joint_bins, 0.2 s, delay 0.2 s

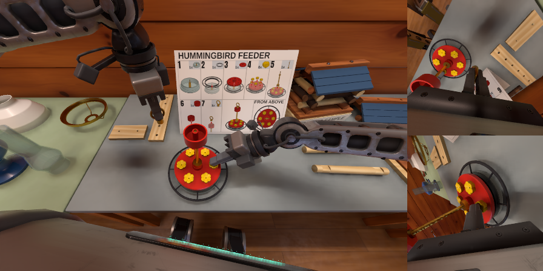R joints 79 44 -104 121 -79 32 -129, 312 13 73, -13 75 -65, 13 -64 -76, 0. L joints 102 51 -87 123 -76 97 19, 351 173 207, 0 0 -100, 81 58 0, 5. Torso joints 358. Base. Head 10 52. Camera 114 12 445, 61 10 -78, 17 -99 0

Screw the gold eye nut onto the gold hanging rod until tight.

128 128 128 128 128 128 128 0 138 107 134 123 141 128 163 0 128 128 128 128 128 128
